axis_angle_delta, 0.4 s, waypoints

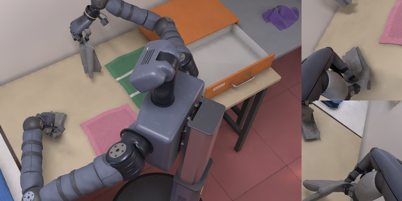R 578 -278 246, 0 0 -100, 60 80 0, 0, tips 15 28 124, 18 42 122, 6 45 63, -10 43 56, -22 42 51. L 503 100 87, 0 0 -100, -35 94 0, 0, tips 14 -29 124, 18 -43 123, 6 -45 63, -10 -43 56, -22 -42 51. Base. Camera -250 782 1615, 24 -54 -80, -89 -46 4

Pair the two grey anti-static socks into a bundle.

right position: 0.0 0.0 0.0; gripper: 0.0; thumb: 0.3 2.8 -1.0; index: 0.5 -2.2 -1.4; middle: 0.0 0.0 0.0; ring: 0.0 0.0 0.0; little: 0.1 0.0 0.1
left position: -1.0 5.6 -5.2; rotation: 0.65 0.76 0.05 0.1; thumb: 0.5 -2.8 -1.0; index: 0.5 2.3 -1.5; middle: 0.0 0.0 0.0; ring: 0.0 0.0 0.0; little: 0.1 0.1 0.0
base: 0.0 0.0 0.0
